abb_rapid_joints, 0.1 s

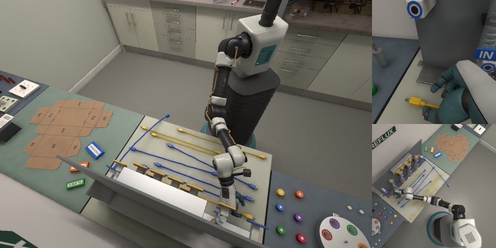R joints 35 25 75 26 -55 50, 668 -400 879, 44 47 -77, 73 -68 0, 16, tips 15 25 124, 15 68 126, 7 44 74, -10 40 66, -21 39 59. Torso joints 313. Base. Camera 704 -631 1679, -55 15 -82, 32 95 -4
MoveAbsJ [34.9,24.6,74.7,25.6,-55.2,49.6], vmax, fine, tool0;
g_MoveTo 15.9;
Set_thumb [14.8,25.2,124.4];
Set_index [15.1,68.5,125.9];
Set_middle [6.6,43.6,74.5];
Set_ring [-9.9,40.1,65.8];
Set_little [-21.3,38.9,59.5];
Set_torso [313.4];
Set_base [0.0,0.0,0.0];

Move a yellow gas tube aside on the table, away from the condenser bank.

MoveAbsJ [36.1,23.0,70.8,26.4,-50.9,46.1], vmax, fine, tool0;
g_MoveTo 15.7;
Set_thumb [14.8,25.4,124.6];
Set_index [14.9,67.5,125.6];
Set_middle [6.5,43.3,74.1];
Set_little [-21.1,38.9,59.6];
Set_base [-0.1,-0.1,0.0];
